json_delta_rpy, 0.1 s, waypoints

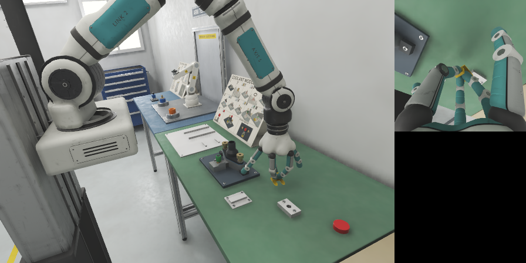R 568 -106 69, 1 0 -100, -27 -96 0, 6, tips 0 -10 146, 89 -29 145, 6 9 146, -7 9 146, -98 -32 141. Base. Camera 161 -628 515, 27 88 -40, 94 -33 -11

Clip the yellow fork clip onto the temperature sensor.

{"arm": {"position": {"x": -29.4, "y": 17.8, "z": 6.7}, "rotation": {"roll": -0.2, "pitch": 0.6, "yaw": 19.0}, "grip": 0.00, "thumb": {"thumb_x": 0.0, "thumb_y": 7.8, "thumb_z": -4.2}, "index": {"index_x": -0.4, "index_y": 0.1, "index_z": 0.2}, "middle": {"middle_x": -4.4, "middle_y": -6.3, "middle_z": -4.1}, "ring": {"ring_x": 4.6, "ring_y": -5.7, "ring_z": -4.0}, "little": {"little_x": -1.8, "little_y": -0.6, "little_z": -1.3}}, "base": {"forward": -0.2, "left": 0.0, "turn_left": 0.0}}
